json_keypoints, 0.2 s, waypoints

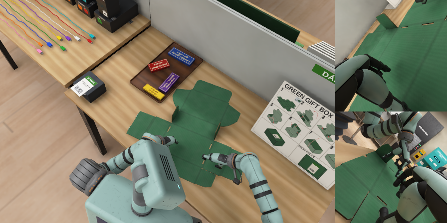R 437 -100 41, -1 34 -94, -5 94 34, 31, tips 13 10 91, 13 70 91, 5 37 62. L 419 95 27, 1 -1 -100, -94 33 -1, 59, tips 13 10 103, 13 -86 105, 5 -37 62. Base. Camera -116 -202 1356, 45 26 -85, 48 -88 -1
{"right": {"points": [438.7, -141.4, 153.9, 438.2, -124.2, 32.4, 435.8, -76.4, 49.9], "thumb": [12.7, 9.6, 90.8], "index": [13.1, 69.7, 91.1], "middle": [5.2, 36.6, 62.3]}, "left": {"points": [418.1, 95.9, 147.1, 382.1, 107.7, 26.7, 456.3, 82.0, 27.6], "thumb": [12.6, 9.8, 103.5], "index": [13.2, -86.2, 104.8], "middle": [5.1, -36.6, 62.1]}, "base": [0.0, 0.0, 0.000]}

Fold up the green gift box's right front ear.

{"right": {"points": [386.4, -171.6, 123.2, 384.6, -154.4, 1.7, 382.1, -106.3, 19.4], "thumb": [12.6, 9.5, 90.9], "middle": [5.2, 36.6, 62.4]}, "left": {"points": [378.8, 95.4, 127.2, 341.9, 107.9, 7.1, 415.7, 81.7, 7.2], "thumb": [13.5, 8.7, 103.8], "index": [13.2, -87.6, 104.9], "middle": [5.2, -36.6, 62.4]}, "base": [0.0, -0.5, 0.000]}
